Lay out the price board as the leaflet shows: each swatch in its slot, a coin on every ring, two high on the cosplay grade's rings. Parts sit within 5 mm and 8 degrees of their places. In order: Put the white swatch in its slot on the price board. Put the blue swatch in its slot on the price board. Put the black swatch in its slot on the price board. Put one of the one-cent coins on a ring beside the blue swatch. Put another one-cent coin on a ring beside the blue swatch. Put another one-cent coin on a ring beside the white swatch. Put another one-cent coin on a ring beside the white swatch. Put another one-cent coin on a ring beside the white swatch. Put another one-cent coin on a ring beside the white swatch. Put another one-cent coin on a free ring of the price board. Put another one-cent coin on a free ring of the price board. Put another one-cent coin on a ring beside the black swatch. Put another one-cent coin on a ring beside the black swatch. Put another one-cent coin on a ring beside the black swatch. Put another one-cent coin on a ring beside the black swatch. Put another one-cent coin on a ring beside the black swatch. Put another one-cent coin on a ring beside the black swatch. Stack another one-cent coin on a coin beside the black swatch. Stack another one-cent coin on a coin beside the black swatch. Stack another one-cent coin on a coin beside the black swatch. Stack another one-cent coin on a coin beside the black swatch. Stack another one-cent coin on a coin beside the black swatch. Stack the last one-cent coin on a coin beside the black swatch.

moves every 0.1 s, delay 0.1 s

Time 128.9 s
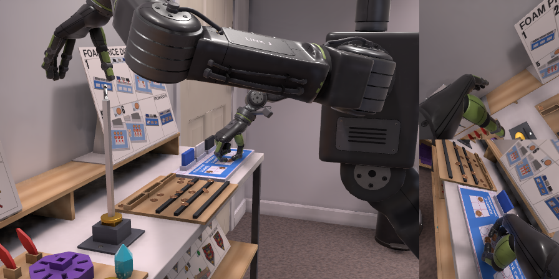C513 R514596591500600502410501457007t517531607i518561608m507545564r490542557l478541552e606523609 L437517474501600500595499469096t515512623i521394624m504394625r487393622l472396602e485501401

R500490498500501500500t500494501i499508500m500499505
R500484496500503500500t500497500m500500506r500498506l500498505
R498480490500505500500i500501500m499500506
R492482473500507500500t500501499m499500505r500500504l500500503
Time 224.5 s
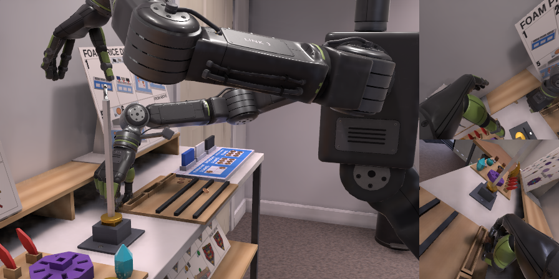C513 R447597497500600501467501406005t518532607i518560608m507544570r490540561l479540555e521544550 L437518474501600500595499469096t515512623i521394624m504394625r487393622l472396602e485501401

R501492501
R501486500m500500497r500501498l500501498
R502484499
R501489500
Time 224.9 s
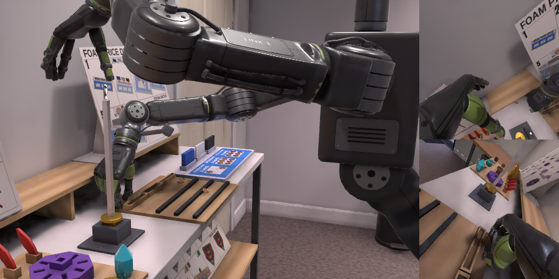C513 R447594497500600501467501406005t518532607i518560608m507544566r490540559l479540553e520542551 L437518474501600500595499469096t515512623i521394624m504394625r487393622l472396602e485501401

R501495500r499502499
hold
hold
hold
R504493504
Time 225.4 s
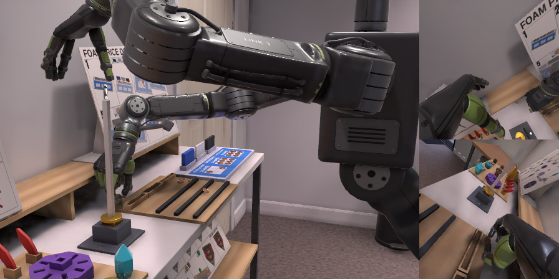C513 R447592497500600501467501406005t518532607i518560608m507544565r490542557l479541552e520541552 L437518474501600500595499469096t515512623i521394624m504394625r487393622l472396602e485501401

R508488509500502501500
R519489524500505501500
R531494537500507500500
R536497543500508499500
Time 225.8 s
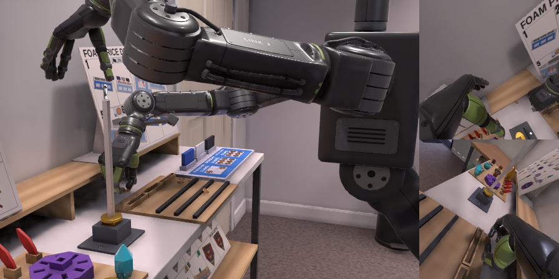C513 R450588501499600501463501407005t518532607i518560608m507544565r490542557l478541552e523541560 L437518474501600500595499469096t515512623i521394624m504394625r487393622l472396602e485501401

R537498543500508499500e535503548
R536499543500508499500e537500544
R536500543499508499500e540500540
R535499544499508499500
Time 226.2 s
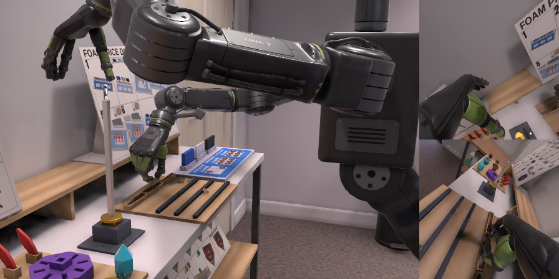C513 R465588520499600501452501412005t518532607i518560608m507544565r490542557l478541552e538543582 L437517474501600500595499469096t515512623i521394624m504394625r487393622l472396602e485501401

R535499544500508499500
R534499544500508499500
R533499544500508499500
R531499545500508500500
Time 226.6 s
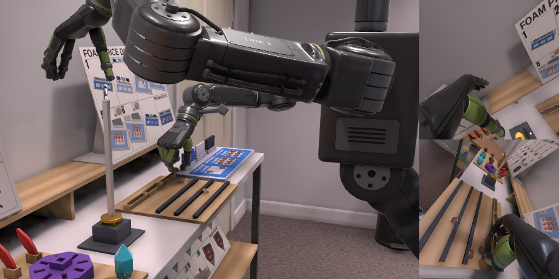C513 R480588539500600501442500419005t518532607i518560608m507544565r490542557l478541552e557542597 L437517474501600500595499469096t515512623i521394624m504394625r487393622l472396602e485501401

R530499545500508500500
R530499546500508499500
R529499546500508499500
R528499547501508499500e540480510
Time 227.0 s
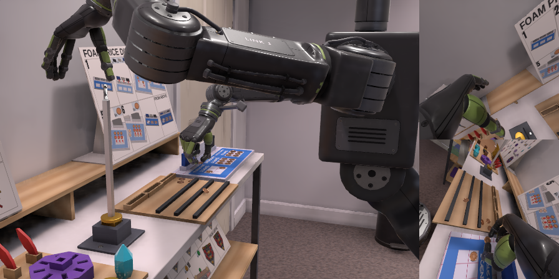C513 R493587560500600501432500427005t518532607i518560608m507544565r490542557l478541552e577538606 L437517474501600500595499469096t515512623i521394624m504394625r487393622l472396602e485501401

R527499547501508500500
R527498548500508500500
R527499548500508499500
R526499548500508499500
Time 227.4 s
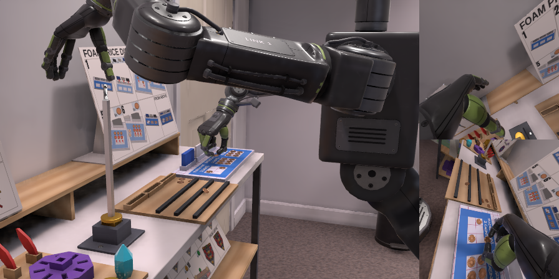C513 R504587581500600501424501435005t518532607i518560608m507544565r490542557l478541552e594529609 L437517474501600500595499469096t515512623i521394624m504394625r487393622l472396602e485501401

R526499547500508500500
R526499547501508500500
R526499548501508500500
R525502547500508499500
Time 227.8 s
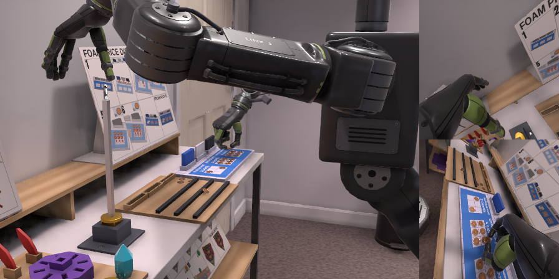C513 R515587602501600501416501445005t518532607i518560608m507544565r490542557l478541552e606522609 L437517474501600500595499469096t515512623i521394624m504394625r487393622l472396602e485501401

R524506543500508499500
R517511529501506500500
R509514514501504500500
R503513503
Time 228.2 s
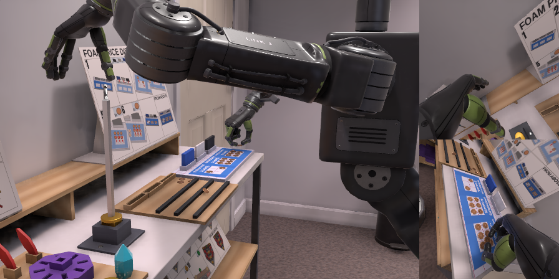C513 R524590620501600501411501455005t518532607i518560608m507544565r490542557l478541552e610518608 L437517474501600500595499469096t515512623i521394624m504394625r487393622l472396602e485501401

R501508500
R500503499
R500500499500501500500
R501499499
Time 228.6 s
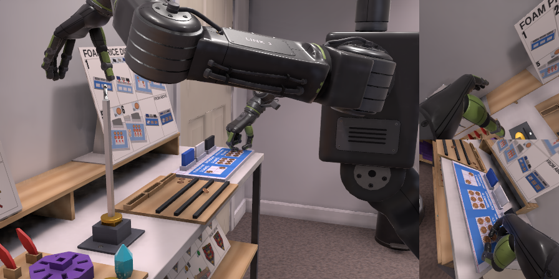C513 R525595622501600501410502456005t518532607i518560608m507544565r490542557l478541552e609520609 L437517474501600500595499469096t515512623i521394624m504394625r487393622l472396602e485501401

hold
hold
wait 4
R499498498
R499498497
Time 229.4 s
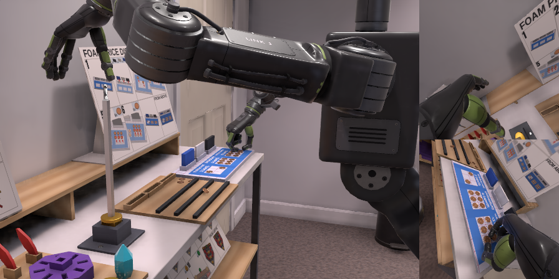C513 R525595622501600501410502457005t518532607i518560608m507544565r490542557l478541552e610520608 L437517474501600500595499469096t515512623i521394624m504394625r487393622l472396602e485501401

hold
hold
hold
R501500500t500502499i500497499
R501501500500499501500t499500500i500499500
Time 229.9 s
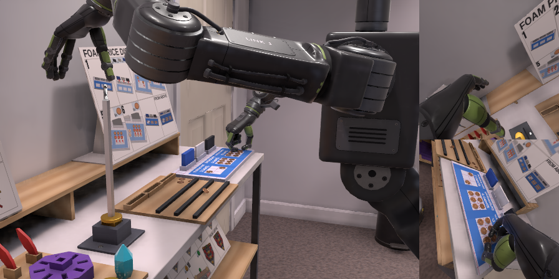C513 R525595621501600501410502457005t518532607i518560608m507544565r490542557l478541552e609520609 L437517474501600500595499469096t515512623i521394624m504394625r487393622l472396602e485501401

R500500499t500498500i500502500
Rt500495500i500505500
R500494499t500491501i499510500m500500502r500500502l500500502
R500490498501499500500t500494501m500499505
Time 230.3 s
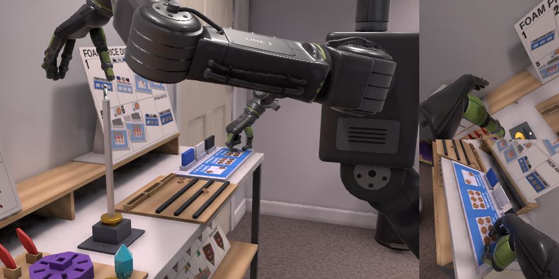C513 R525595621501600501410501456010t517528607i518563608m507544565r490542557l478541552e609520609 L437517474501600500595499469096t515512623i521394624m504394625r487393622l472396602e485501401

R500484496502498501500t499497499i499505499m500500506r501497504l500498505
R499480490502496502500t500500499m500500506r500498504
R494482474503493503500m499500504r500498504l500500503
R489487459504491504500l501500502
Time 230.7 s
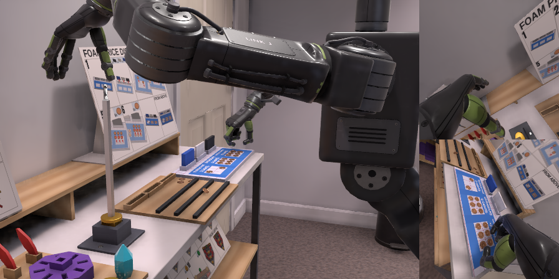C513 R524589619498600503412500452018t517524607i517570608m507544572r490540562l478539557e611517608 L437517474501600500595499469096t515512623i521394624m504394625r487393622l472396602e485501401

R486493451504490505500m500500502r500500502l501500502
R486496449504490505500r500500502
R486498448504490505500
R486498448504490505500r500500502
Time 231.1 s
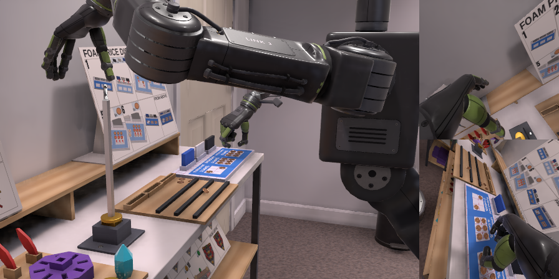C513 R518586598491599509421498439018t517524607i517570607m506543574r490540565l479539559e612517608 L437517474501600500595499469096t515512623i521394624m504394625r487393622l472396602e485501401

R486499448504489505500
R486498448504489505500
R486498449504490505500e479517502
R486499449504490505500e476517502
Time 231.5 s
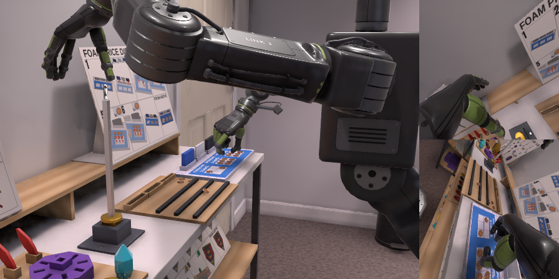C513 R511586576482597513431497427018t517524607i517570607m506543574r490540566l479539559e606522609 L437517474501600500595499469096t515512623i521394624m504394625r487393622l472396602e485501401

R486498449504490505500
R487498449504490505500
R487499449504489505500
R487499449505489505500
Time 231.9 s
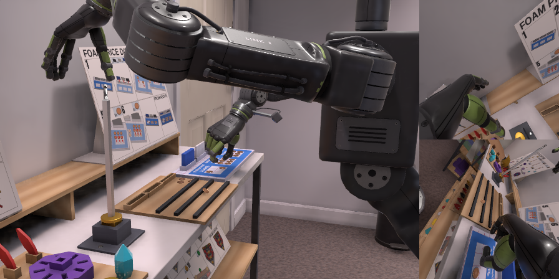C513 R505586554472595515443497418018t517524607i517570607m506543574r490540566l479539559e595531609 L437517474501600500595499469096t515512623i521394624m504394625r487393622l472396602e485501401

R486499449505490505500
R486499450504490505500
R487502451504490505500
R488506454504490505500
